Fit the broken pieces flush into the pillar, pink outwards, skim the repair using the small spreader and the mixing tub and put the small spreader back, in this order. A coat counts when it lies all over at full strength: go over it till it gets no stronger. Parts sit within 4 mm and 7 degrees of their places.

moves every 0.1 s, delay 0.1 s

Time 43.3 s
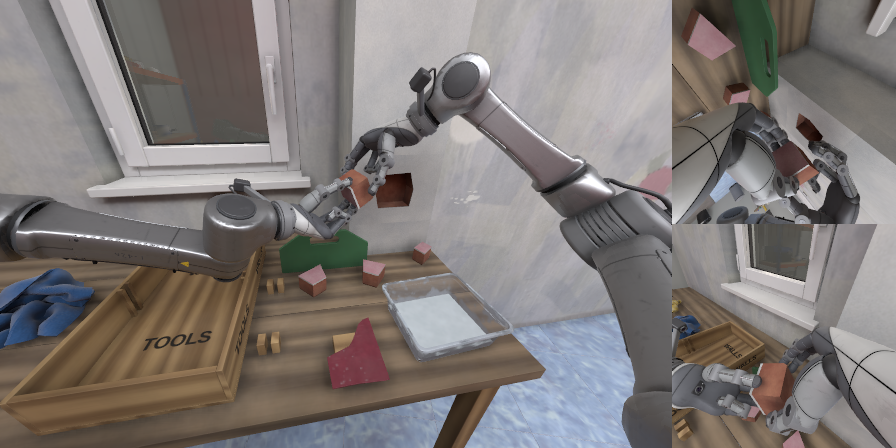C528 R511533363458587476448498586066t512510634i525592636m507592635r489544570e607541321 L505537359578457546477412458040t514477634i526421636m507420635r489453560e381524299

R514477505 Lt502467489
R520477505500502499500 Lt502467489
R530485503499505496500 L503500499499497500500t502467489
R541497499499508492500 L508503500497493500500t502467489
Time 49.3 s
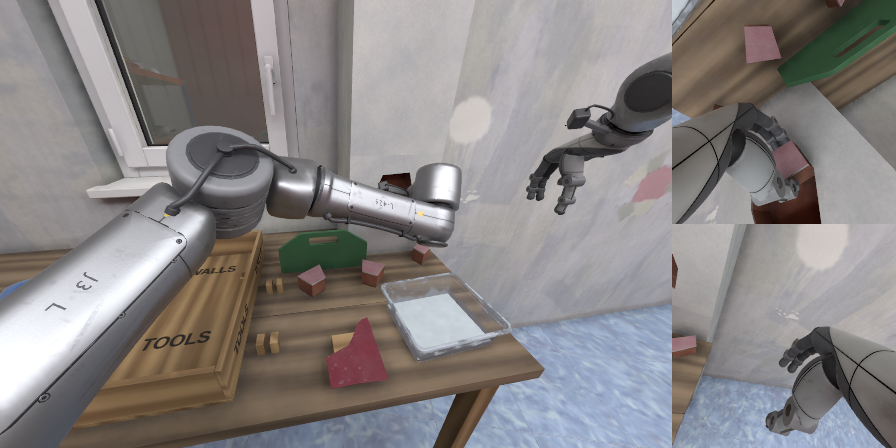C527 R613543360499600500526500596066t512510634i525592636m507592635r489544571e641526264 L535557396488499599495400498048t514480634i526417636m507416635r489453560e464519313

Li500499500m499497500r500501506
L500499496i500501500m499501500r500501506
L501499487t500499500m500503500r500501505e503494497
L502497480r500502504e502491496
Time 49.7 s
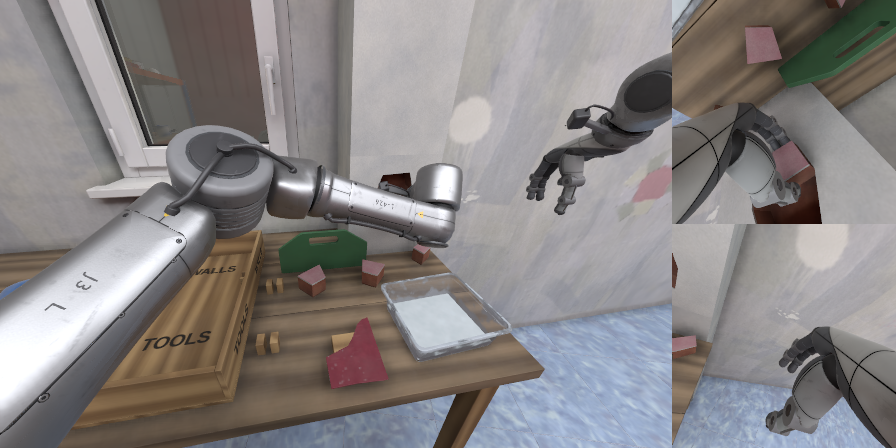C527 R613543360499600500526500596066t512510634i525592636m507592635r489544571e641526264 L536557395488499599495400498054t513484634i526415636m507413635r489455568e464518313

L501491484501499500500m500501500e502494497
L500485493502499500500e504496497
L500481498502499500500r500500501
L499481500502499500500
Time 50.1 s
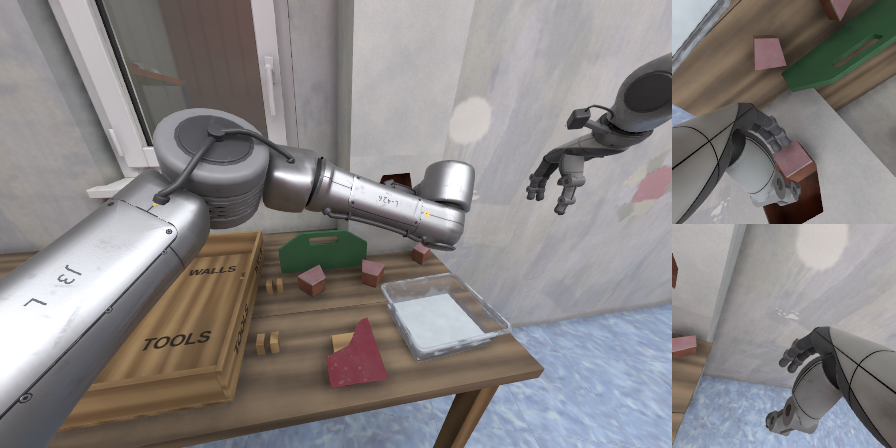C527 R613543360499600500526500596066t512510634i525592636m507592635r489544571e641525264 L536553390487497599495400496052t513483634i526415636m507415635r489457571e464514311

L498487504
L498494508501500500500
L498499510
L497499510
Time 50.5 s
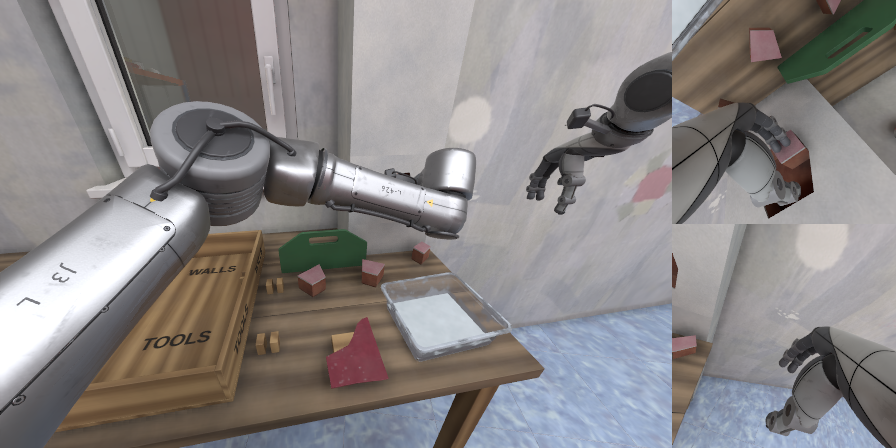C527 R613542360499600500526500596066t512510634i525592636m507592635r489544571e641526264 L536549393487495599495400495052t513483634i525415636m507415635r489457572e465513311

L496499509
L496499507
L496499504
L496499503
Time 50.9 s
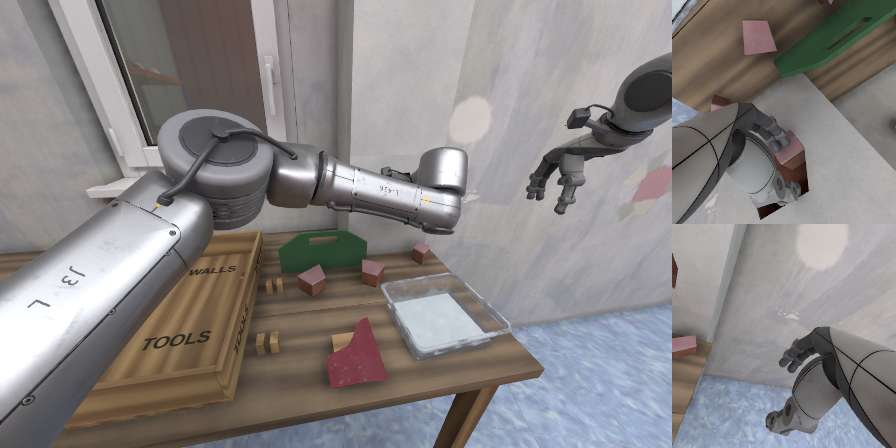C527 R613542360499600500526500596066t512510634i525592636m507592635r489544571e641526264 L535549396487495599495400495052t513483634i525416635m507415635r489457572e465515311

hold
hold
L497498501i501498500
L499498489t499504500i501494500m500495500
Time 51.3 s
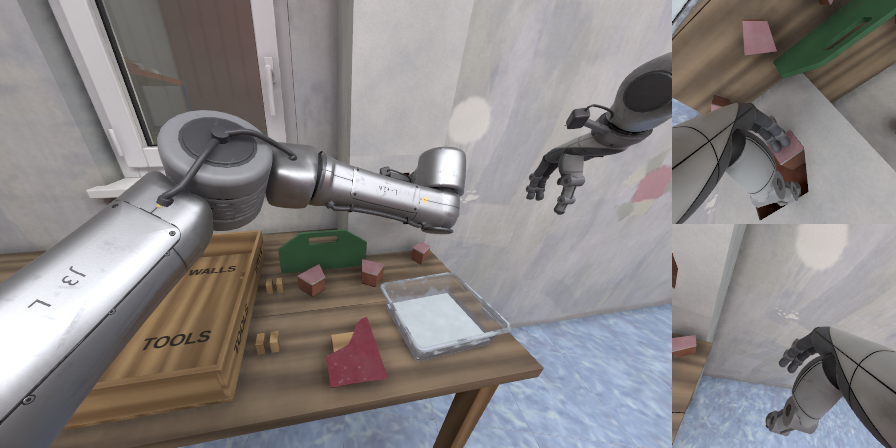C527 R613542361499600500526500596066t512510634i525592636m507592635r489544571e641526264 L535549397487496599495400495051t513483634i525416635m507415635r489457572e465515312

R499499499 L502498474t499507500i501489500m500491500
L504499459498500498500t498510500i500489500m500489500
L505500453495500495500t499509500i500492500m500491500e494486495
L501501465491499492500m500495500
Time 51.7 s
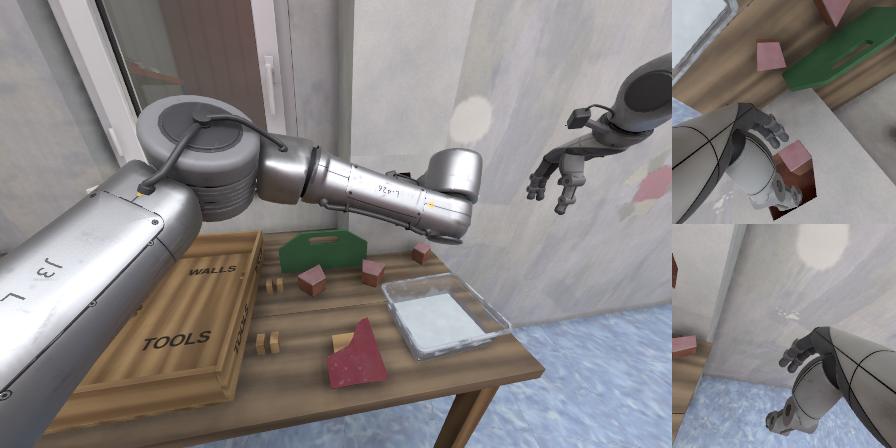C527 R613543360499600500526500596066t512510634i525592636m507592635r489544571e641526264 L536549384487498599493400497070t512491634i526405635m507406635r489457572e463512310

L497502482487499489500
L494503493484499487500
L494503495484498487500
L494503495485497488500
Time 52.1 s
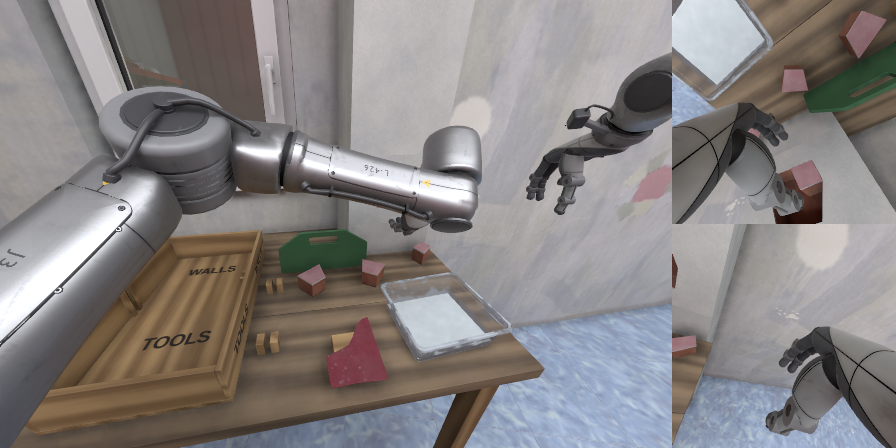C527 R613543360499600500526500596066t512510634i525592636m507592635r489544571e641526264 L535551377487519597477404516077t511495634i526402635m507402635r489457572e456509311

L495502495485497488500
L494502496485496488500
L493503497485496488500
L493504497485495488500
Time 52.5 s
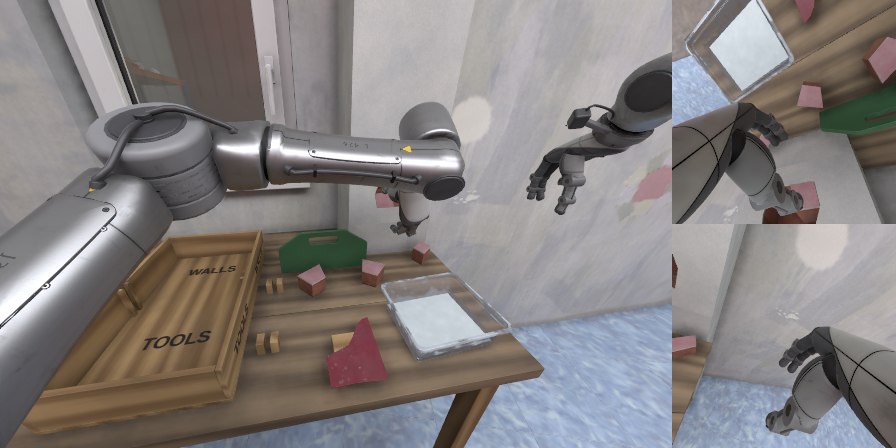C527 R613542360499600500526500596066t512510634i525592636m507592635r489544571e641526264 L533554376487543589460415535077t511495634i526402635m507402635r489457572e450512314

L494503497485494489500
L494503496485494489500
L494503496485494489500
L494503497485493490500
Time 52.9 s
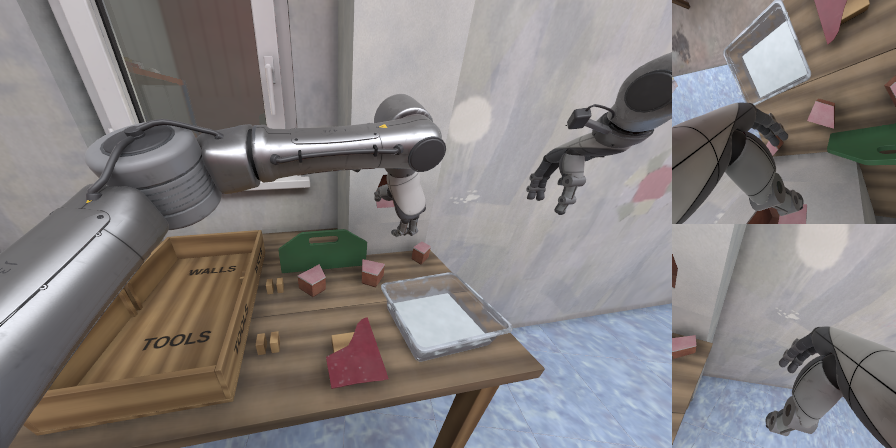C527 R613543360499600500526500596066t512510634i525592636m507592635r489544571e641526264 L531557374489564576444433549077t511495634i526402635m507402635r489457572e446517316

L494504497485493491500e497508503
L494504497485492491500
L494503497485492491500
L493504498484492491500
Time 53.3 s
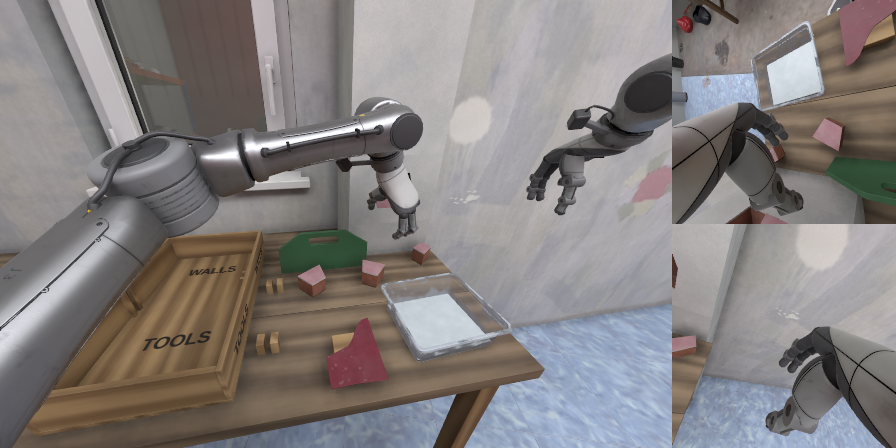C527 R613543360499600500526500596066t512510634i525592636m507592635r489544571e641525264 L529559372492581558431453555077t511495634i526402635m507402635r489457572e443520318

L493504498484491492500
L494505498484491493500
L494505497485491494500
L494505497485490494500
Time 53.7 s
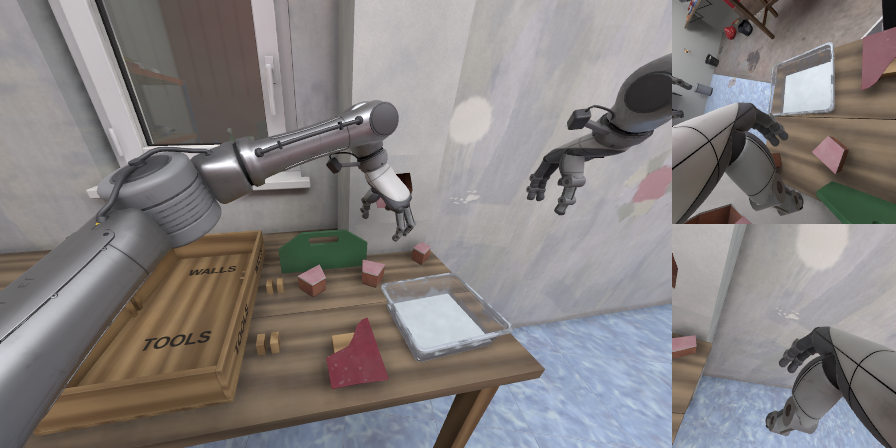C527 R613543360499600500526500596066t512510634i525592636m507592635r489544571e641525263 L527562371495593537419475554077t511495634i526402635m507402635r489457572e442525319

L494505497484490495500
L494506498484490495500
L494511498484490496500e502511502
L494524498486491497500
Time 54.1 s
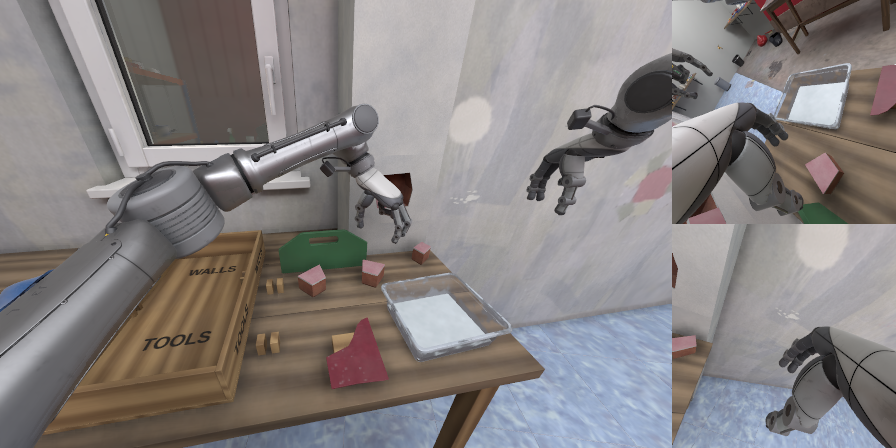C527 R613543360499600500526500596066t512510634i525592636m507592635r489544571e641525263 L524565370498599513411492545077t511495634i526402635m507402635r489457572e441530321

L495536498490493498500
L497536498495497499500
L498526498498499499500
L499513498
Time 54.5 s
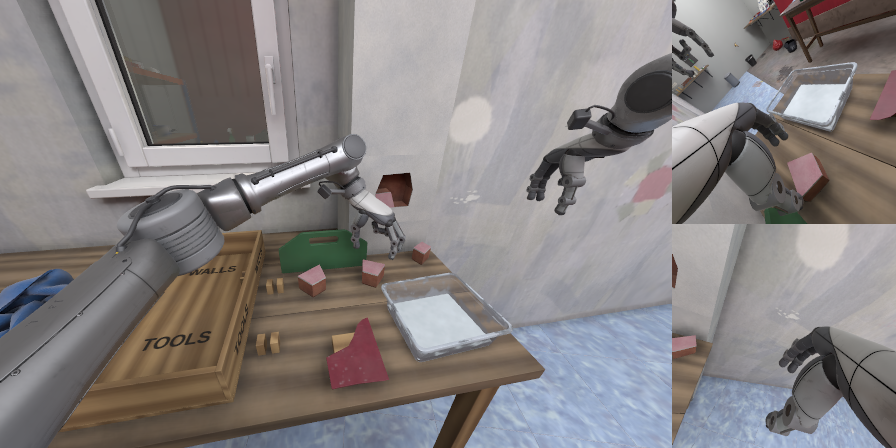C528 R613543360499600500526500596066t512510634i525592636m507592635r489544571e641525263 L523579369500600500407500538077t511495634i526402635m507402635r489457572e439539322

hold
hold
hold
L499510499e503503501
L499521499
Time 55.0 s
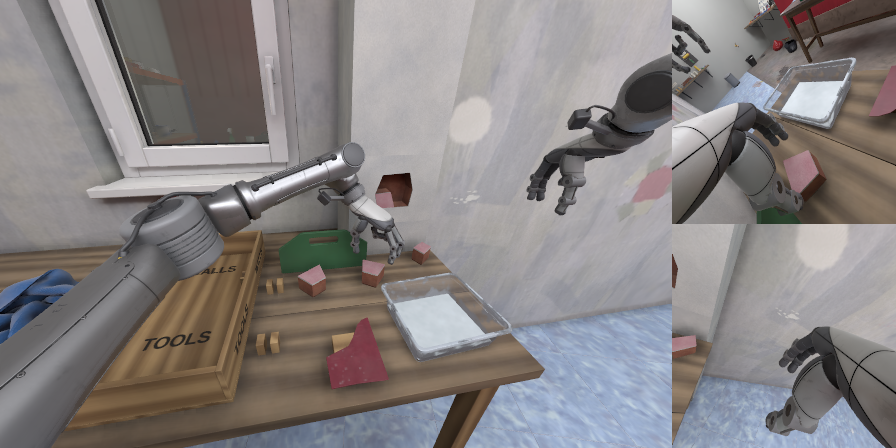C527 R613543360499600500526500596066t512510634i525592636m507592635r489544571e641525263 L523582369500600500407500538077t511495634i526402635m507402635r489457572e438542323

L499523499
L500519498
L499511498
hold
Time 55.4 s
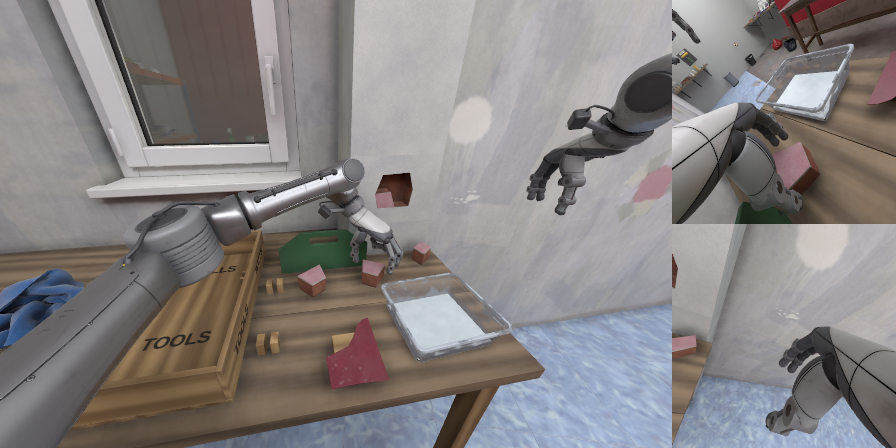C528 R613543360499600500526500596066t512510634i525592636m507592635r489544571e641525263 L523590369500600500407500538077t511495634i526402635m507402635r489457572e437546323

hold
hold
Lt501496500i500504500m500504500
Lt501494500i500505500m500505500
Li500505500m500505500
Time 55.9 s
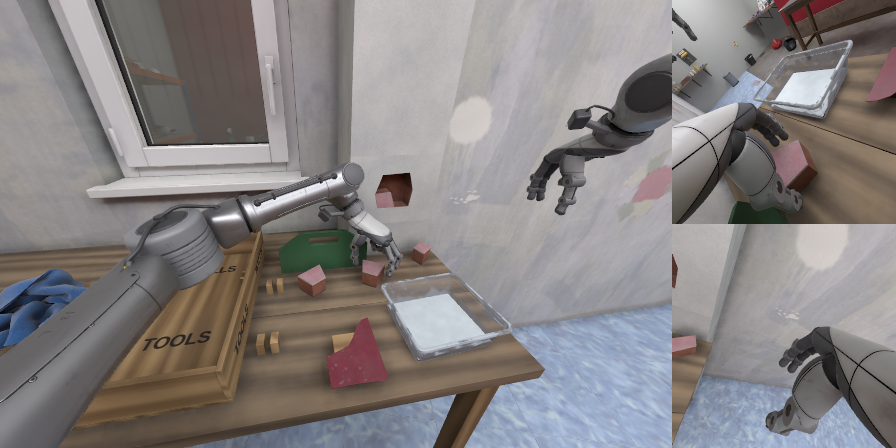C527 R613543360499600500526500596066t512510634i525592636m507592635r489544571e641525263 L523592369500600500407500538073t511493634i526404635m507404635r489457572e437547323

Lt501495500i500505500m500505500
Lt501496500i500505500m500505500
Lt501496500i500505500m500505500
Lt501496500i500505500m500505500
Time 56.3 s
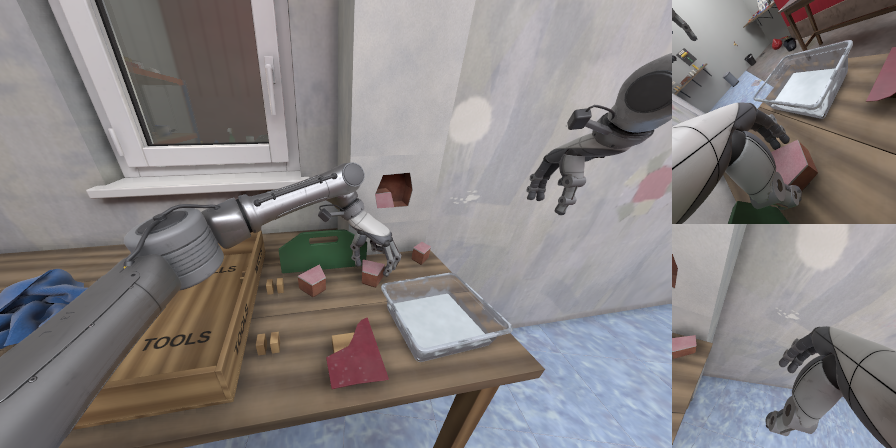C527 R613543360499600500526500596066t512510634i525592636m507592635r489544571e641525263 L523591369500600500407500538060t512487634i526411635m507411635r489457572e437547323

Lt501496500i500505500m500505500
Lt501496500i500505500m500505500
Lt501496500i500505500m501500500
Lt500501500i500505500m500499500
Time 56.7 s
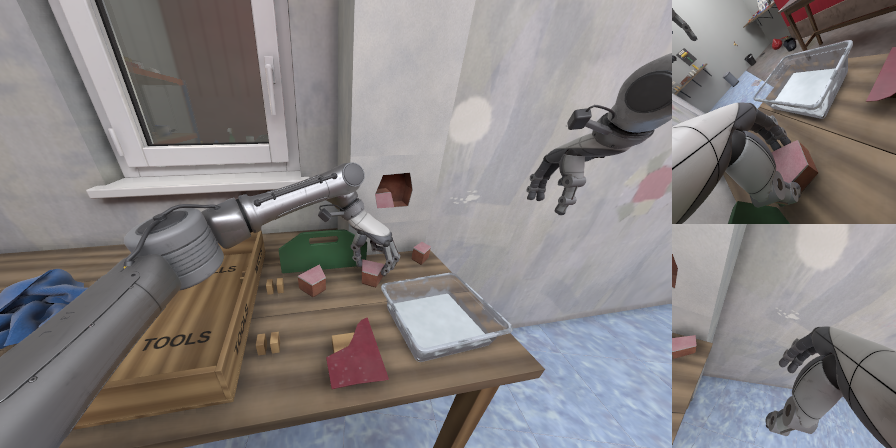C527 R613543360499600500526500596066t512510634i525592636m507592635r489544571e641525263 L523591369500600500407500538052t513484634i526417635m507415635r489457572e437547323

Li500505500
Lt500493499i499503499m500504499r500500499
Lt502478497i499508499m500511498r500500497
Lt503465492i498514497m500517496
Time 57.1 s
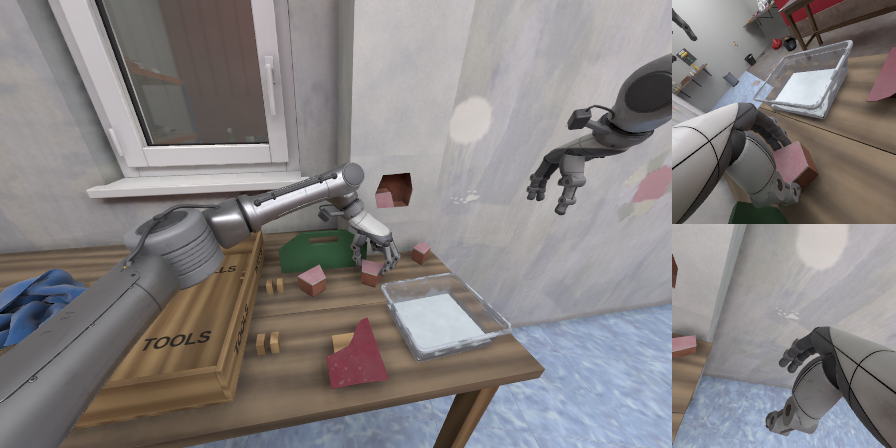C527 R613543360499600500526500596066t512510634i525592636m507592635r489544571e641525263 L523591369500600500407500538050t513484634i526420635m507415635r489457571e437547323

Lt503464490i498516496m499517495r500500497
L500492499t503464490i498518496m499519495r500500497
L500481498t503464490i498519496r500500497
L500466498t503464490r500500497
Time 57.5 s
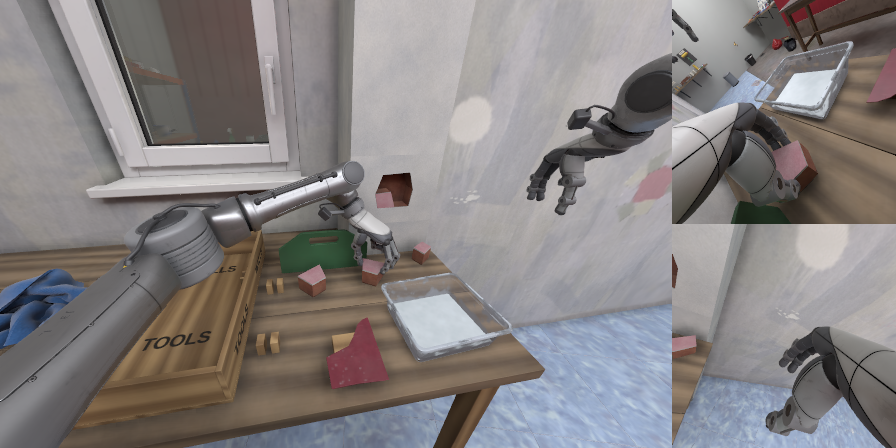C528 R613543360499600500526500596066t512510634i525592636m507592635r489544571e641525263 L523590369500600500407500538047t513481634i526420635m507416635r489457567e437546323

L499453498501500500500t503464490r500499497e508473496
L502453498505498501500t503463490i498518496r500499497e507469496
L506460499511496502500t503463490r500499497
L509473499515494502500t503463490r500499497
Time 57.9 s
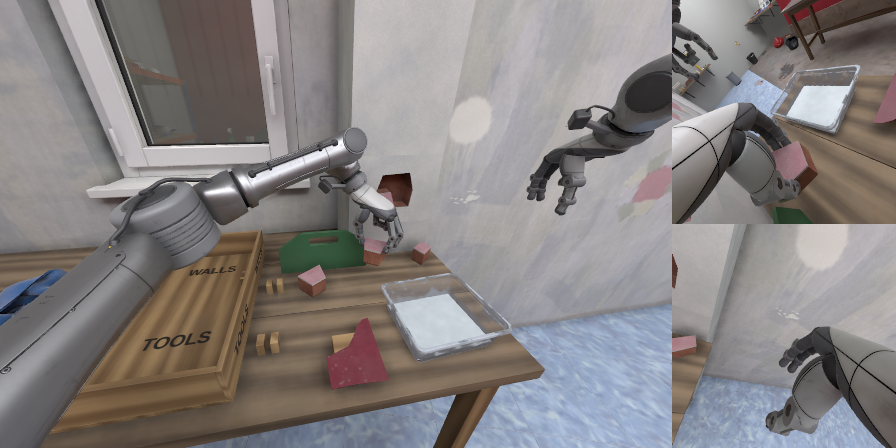C527 R613543360499600500526500596066t512510634i525592636m507592635r489544571e641525263 L524572369499600505407498536047t513481634i526420635m507417635r489456563e438536322

L509485499517494501500t503463490
L510492499517494501500t503463490r500499499
L510494500517494500500t503464489r500498499
L511494499518494500500t503464489e494485495
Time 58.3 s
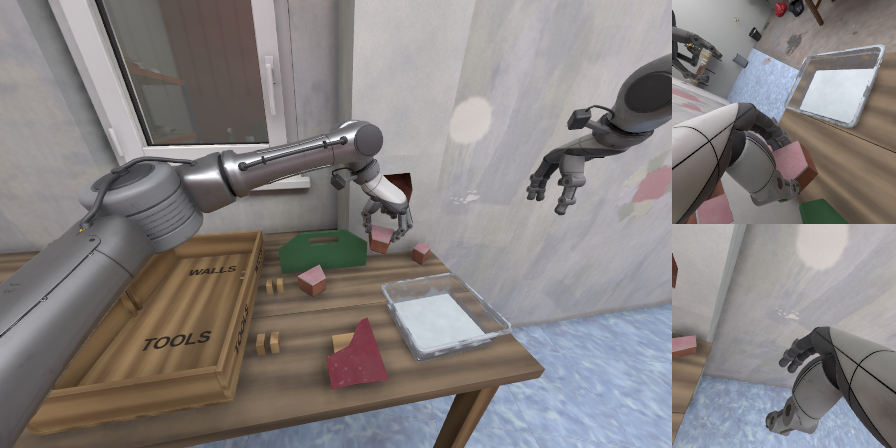C527 R613543360499600500526500596066t512510634i525592636m507592635r489544571e641525263 L529566370496596529404488525047t513481634i526420636m507416635r489454561e434528320

L510494499518494500500t503464489
L510494499518494499500t503464490
L509495499518495499500t503464489
L510495499518495499500t503464489
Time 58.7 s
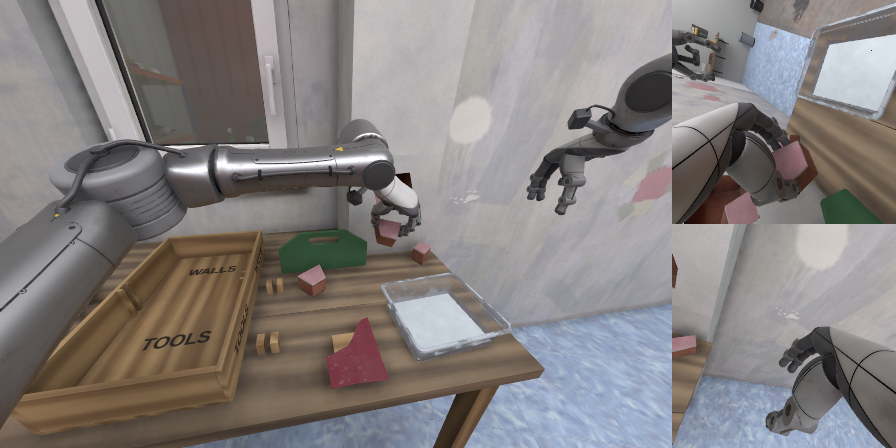C527 R613543360499600500526500596066t512510634i525592636m507592635r489544571e641525264 L533564372493585552402484513047t513481634i526420636m507416635r489453560e432522318

L510496500518495498500t503464489
L510496500518496498500t503464489
L510496500518496498500t503464489
L510495500518496497500t503464489
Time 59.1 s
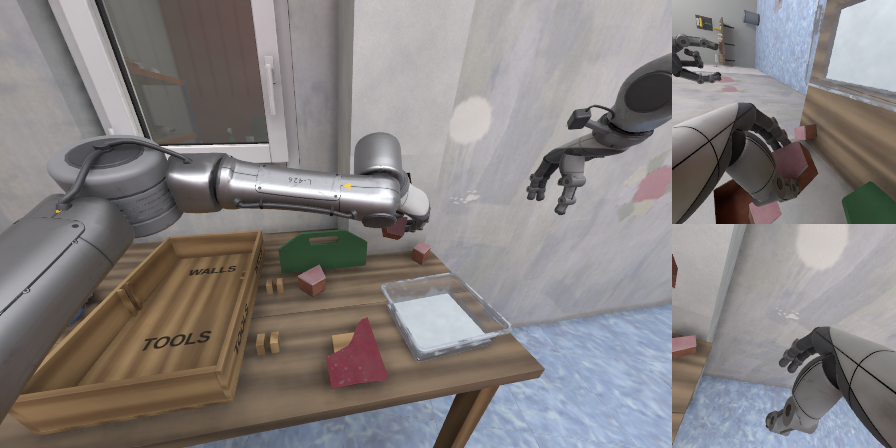C527 R613543360499600500526500596066t512510634i525592636m507592635r489544571e641525264 L538562373490569572401484501047t513481634i526420636m507416635r489453560e432520318

L510495500518497497500t503464489e510513505
L509496501519497497500t502464489e510514505
L510496500519497497500t502464489
L510495501519497497500t502464489
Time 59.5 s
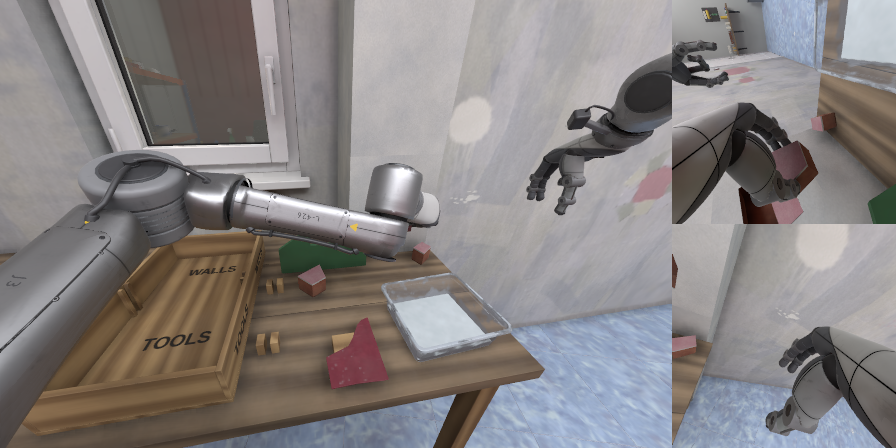C527 R613543360499600500526500596066t512510634i525592636m507592635r489544571e641525264 L542560374489552585401489494047t513481634i526420636m507416635r489453560e435525319

L510496502519498497500t502464489
L510496502519498496500t502464489
L510496501519498496500t502464489
L509495503518499496500t502464489
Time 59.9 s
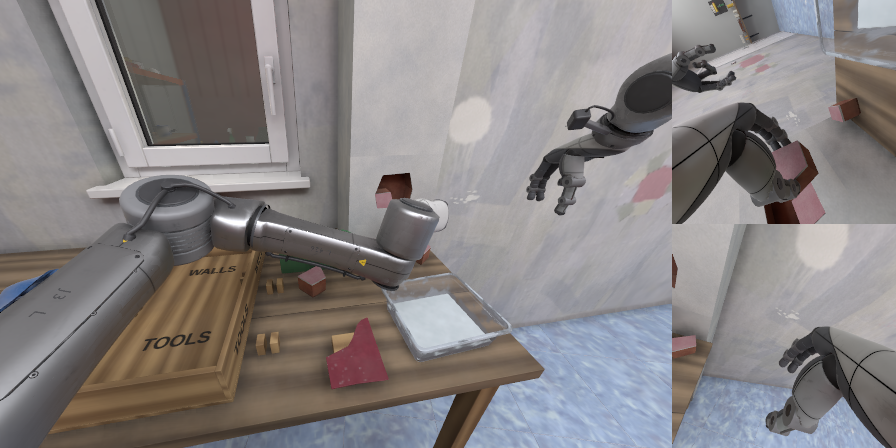C527 R613543360499600500526500596066t512510634i525592636m507592635r489544571e641525263 L547558376487525596401499487047t513481634i526420636m507416635r489453560e440534321

L508496506517500497500t502464489
L505497512515500498500t502464489
L501498520511500498500t502464490e507512501
L498498524506500499500t502464490
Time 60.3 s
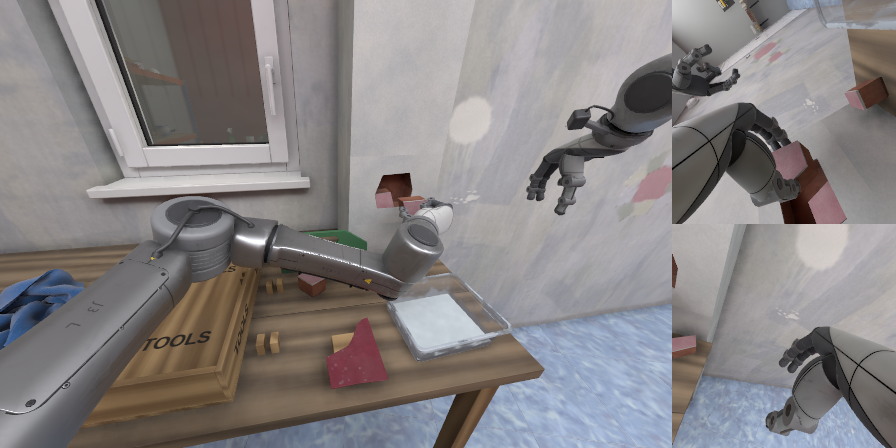C527 R613543360499600500526500596066t512510634i525592636m507592635r489544571e641525264 L550556380487503599401506487047t513481634i526420636m507416635r489453560e445542322

L496498523t502464489
L497498515t502464489
L498498506t502464489
Lt502464489
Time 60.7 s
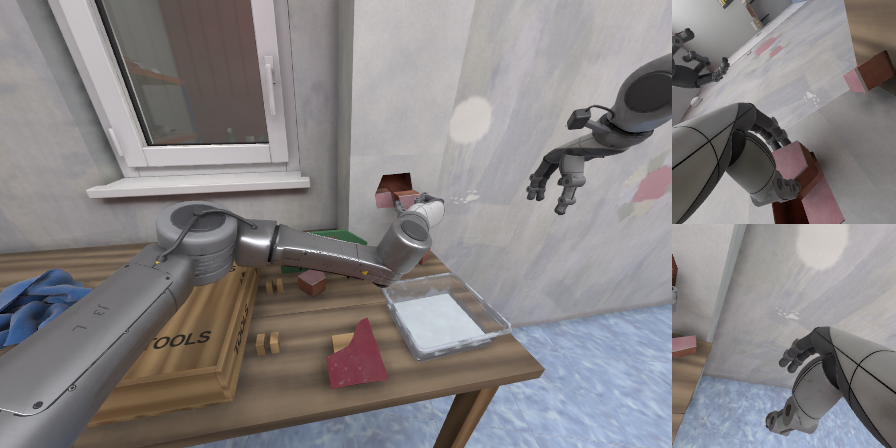C528 R613543360499600500526500596066t512510634i525592636m507592635r489544571e641525263 L550555389487500599401507487047t513481634i526420636m507416635r489453560e445544322

Lt502464489
Lt502464489
L499498499501500499500t502464490
L499499499502500499500t502464490
L498499500502499499500t502464489
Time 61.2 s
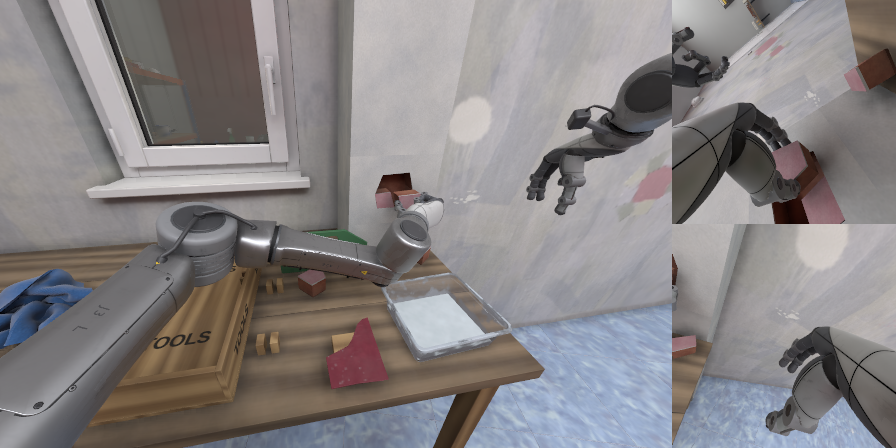C527 R613543360499600500526500596066t512510634i525592636m507592635r489544571e641525263 L550555389487500599401508487047t513481634i526420636m507416635r489453560e445544323

L498499500502499499500t502464489
L499499501502500499500t502464489
L498499502502500499500t502464489
L498498504t502464489
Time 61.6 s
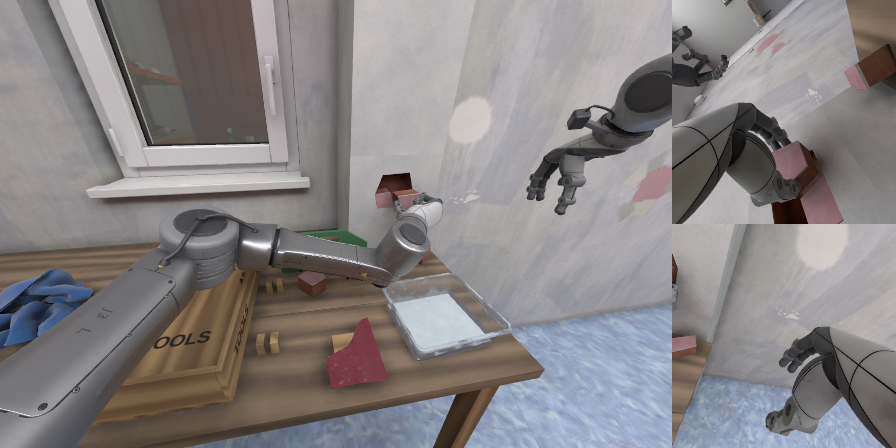C527 R613543360499600500526500596066t512510634i525592636m507592635r489544571e641525263 L549556390487497599401510487047t513481634i526420636m507416635r489453560e445546323

L498498506t502464490
L498499508t502464490
L498500510t502464489
L498500510t502464489e503503500
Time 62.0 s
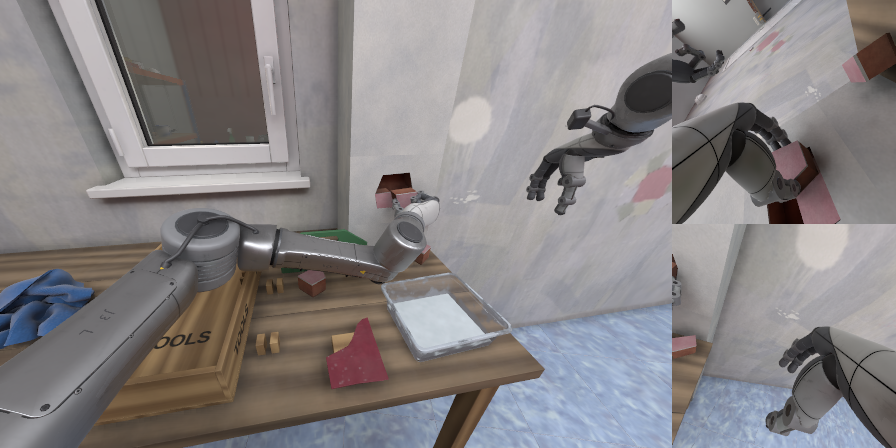C527 R613543360499600500526500596066t512510634i525592636m507592635r489544571e641525263 L549556393486497599401510487047t513481634i526420636m507416635r489453560e446547323

L498500511t502464489e504502500
L498500508t502464489e503503500
Lt501464490e502503500
Lt501464490
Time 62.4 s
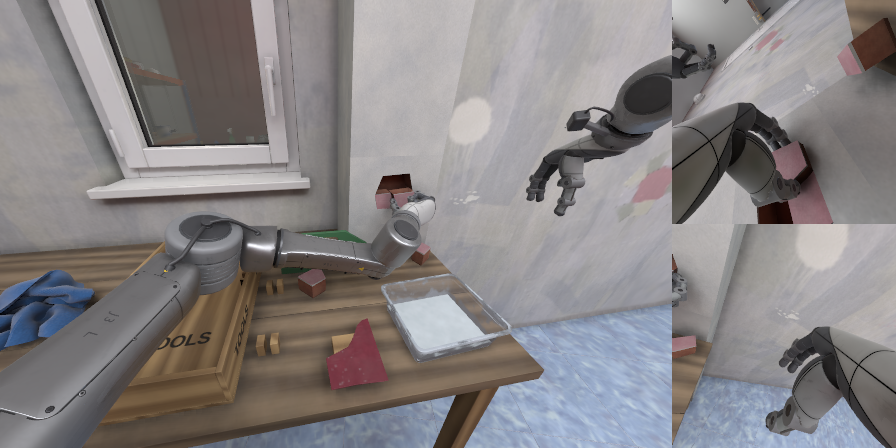C527 R613543360499600500526500596066t512510634i525592636m507592635r489544571e641525263 L549557398486497599401510487047t513481634i526420636m507416635r489453560e446548323

Lt501464489
Lt501464489
Lt500481497i499509499m499510498
Lt500500501i500501500m500501500
Lt500501500i500499500m500499500
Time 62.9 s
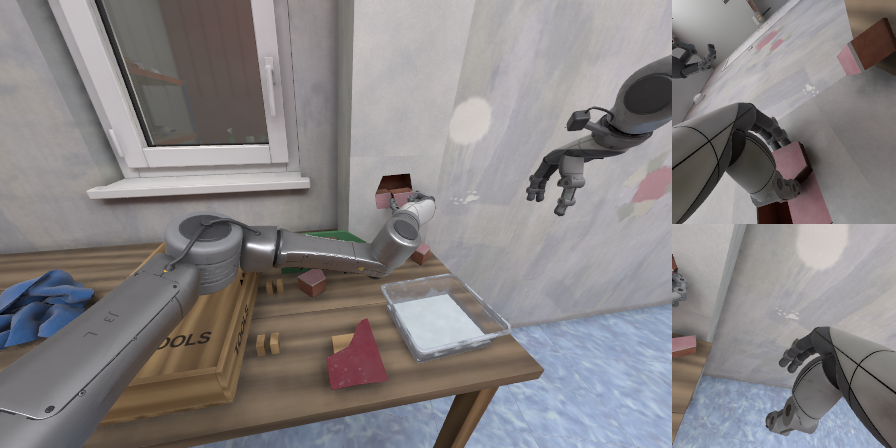C527 R613543360499600500526500596066t512510634i525592636m507592635r489544571e641525263 L549557398486497599401510487048t513482634i526420636m507416636r489453560e446549323

hold
Lt500499499i500499500m500499500
L499499499t500500499i500499500m500499500
Lt499504500i500495500m500495500r500500501
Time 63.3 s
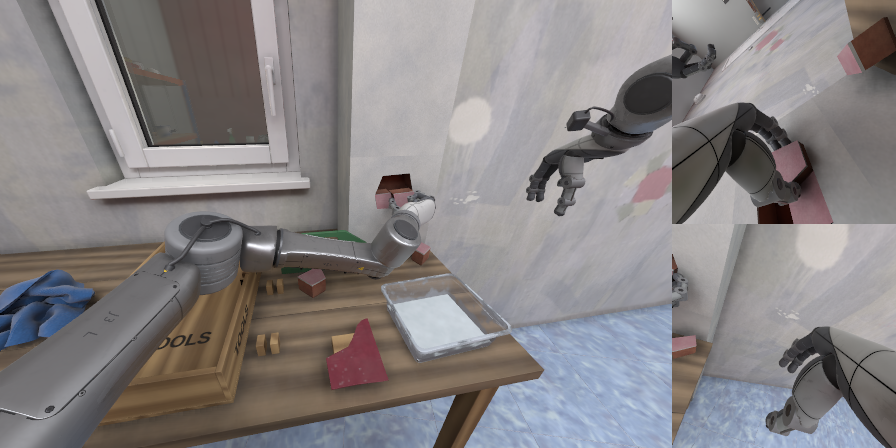C527 R613543360499600500526500596066t512510634i525592636m507592635r489544571e641525263 L549557398486497599401510487052t513484634i526418636m507414636r489453560e446548323

Lt499505500i500493500m500494500r500502505
Lt500503500i500496499m500497499
L499499499t500499500i500499500m500501500r500501506
L500499494r500501506
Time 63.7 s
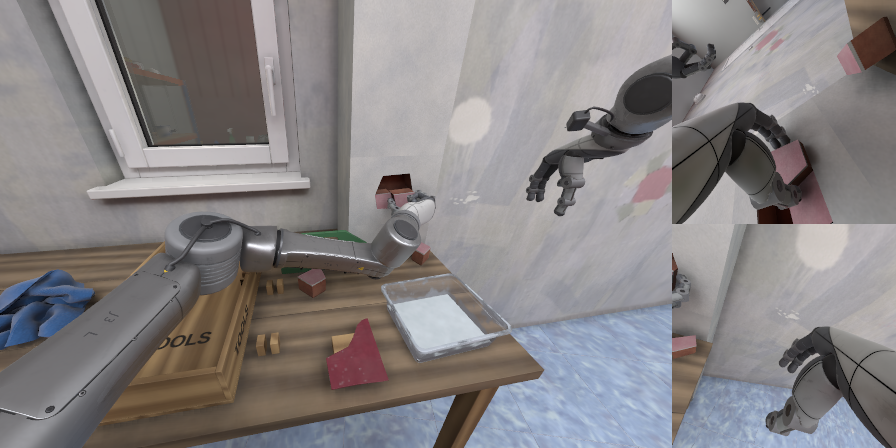C527 R613543360499600500526500596066t512510634i525592636m507592635r489544571e641525263 L549557398486497599401510487061t512488634i526412636m507409636r489455564e446549323

L501499484m500503500r500501505
L498499481500499499500t500499500m500503500r500502504
L490499486499498499500t500499500r500501502e494496500
L483500493498497500500
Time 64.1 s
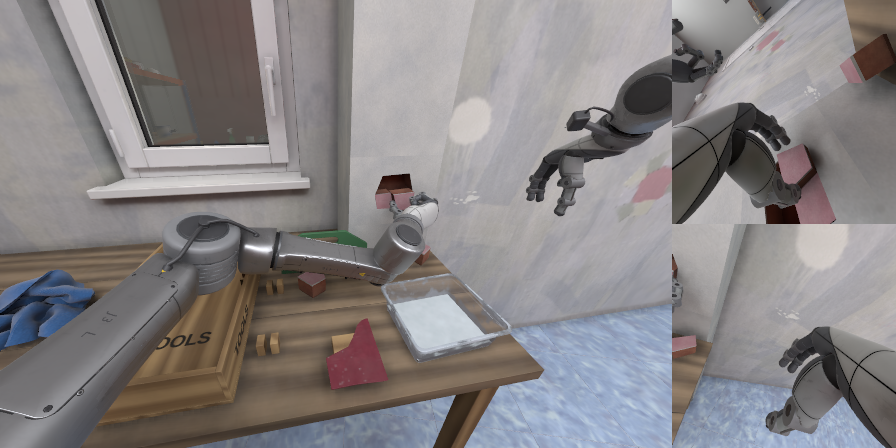C527 R613543360499600500526500596066t512510634i525592636m507592635r489544571e641525263 L548557392486497599402511486057t513486634i526413636m507413635r489456571e445549323

L480501496497497500500
L483500500
L491499504499499500500
L496499507
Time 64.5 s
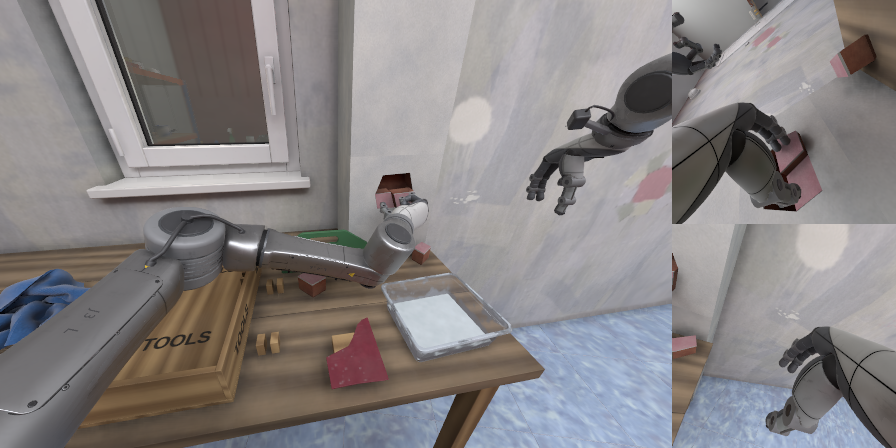C527 R613543360499600500526500596066t512510634i525592636m507592635r489544571e641525264 L541557392483500598402510483056t513485634i526413636m507414636r489457571e440547323

L499499508
L498499509
L497499508m500499500
L497499506
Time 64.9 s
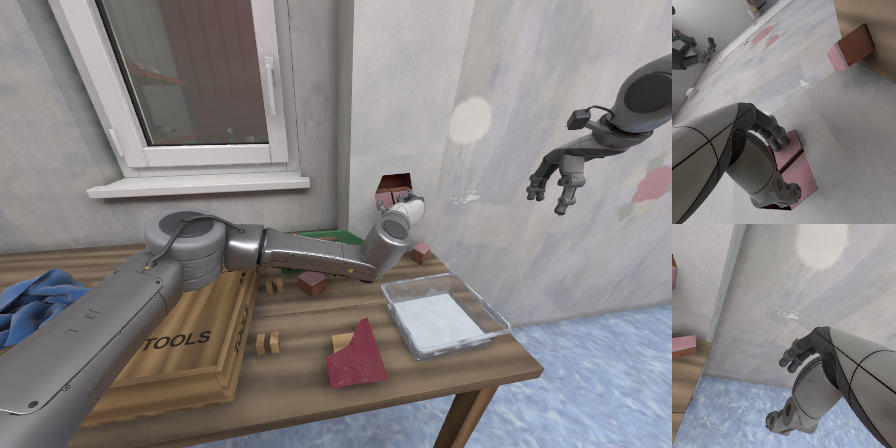C527 R613543360499600500526500596066t512510634i525592636m507592635r489544571e641525264 L540557396482500598402510482056t513485634i526413636m507414635r489457571e440547323

L498499503
L499499502i499500499
hold
hold
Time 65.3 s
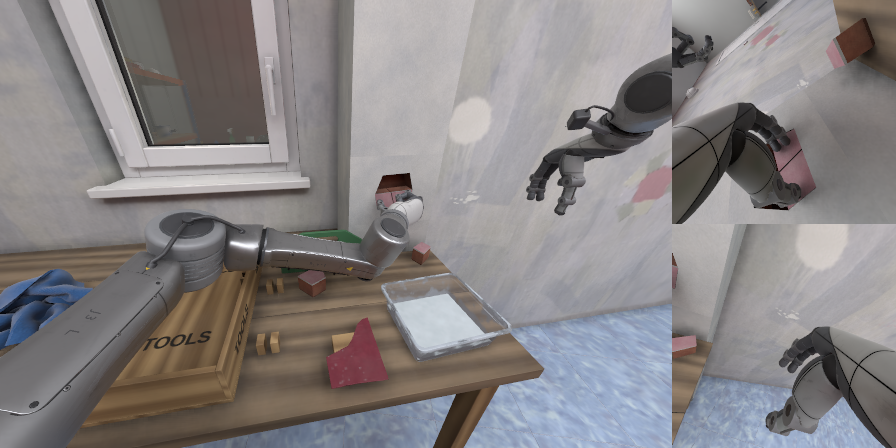C527 R613543360499600500526500596066t512510634i525592636m507592635r489544571e641526264 L540557397483500598402510483055t513485634i526414635m507414635r489457571e440548323

hold
R486501499500497499500t499497500i500504500m500504500 L500499488e501498500
R471504498501494498500t499496500 L501499474i500499501e500496500
R457506498501491498500 L499498460499499499500e498493499
R449508497501489499500e495509522 L492497454496499499500
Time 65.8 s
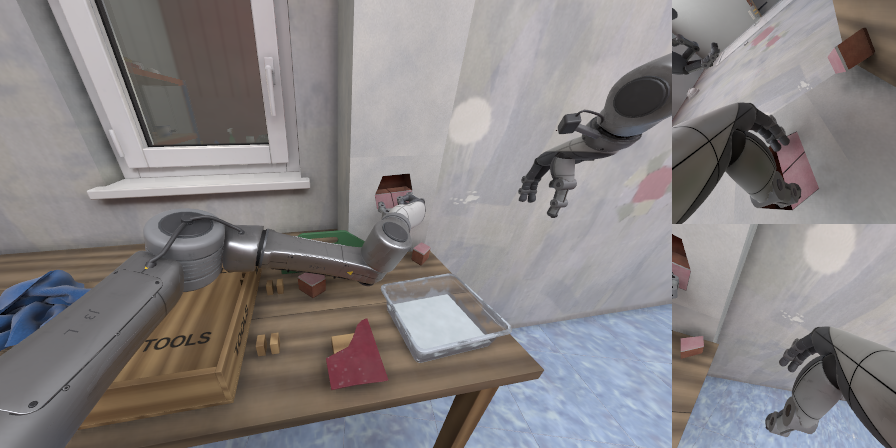C528 R607545360501600500522500598071t512508634i525595636m507595635r489544571e641526265 L541558392483500598402510483056t513485634i525413635m507413635r489457571e439547323

R445510498501488498500e494508525 L475496461492500499500
R444508497502488498500e493508528 L458493474488500499500
R443509497501488498500e490511533 L448494483486499499500
R444509498501488498500 L446493487485499499500
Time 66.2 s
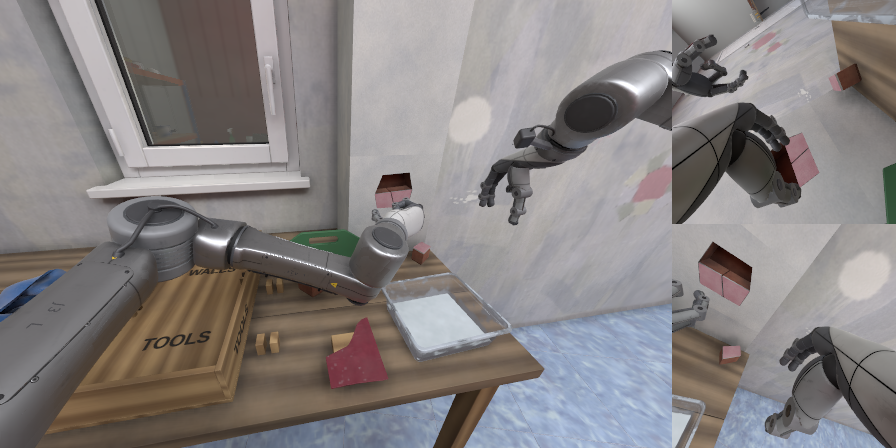C527 R585548360504600503505497600074t511506634i525596636m507596635r489544571e639529276 L531557377483511598402509482056t513485634i525413636m507413635r489457571e428541322

R445509498501488498500 L447493489485500499500
R445510498501488499500 L446493489485500499500
R446509498501488498500 L446493489485500498500
R445509497501488498500 L446493489485500498500e448479470
